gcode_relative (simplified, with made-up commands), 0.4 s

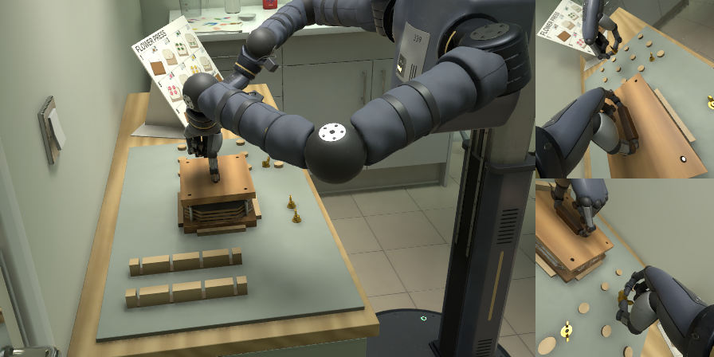R 491 -219 108, 0 0 -100, 97 24 0, 2, tips 18 34 106, 20 56 109, 6 45 63, -10 43 56, -22 42 51. L 542 -11 99, 0 9 -100, 0 100 9, 44, tips 14 -5 123, 15 -84 118, 6 -45 63, -10 -43 56, -22 -41 51. Base. Camera 594 1087 635, -13 -88 -46, -99 17 -3

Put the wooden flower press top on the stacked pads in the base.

T1 G91 G1 X0.0 Y0.0 Z0.0 A0.0 B0.0 C0.0 S0.0
T2 G91 G1 X0.0 Y0.1 Z-17.7 A-1.0 B-0.6 C-0.1 S29.2
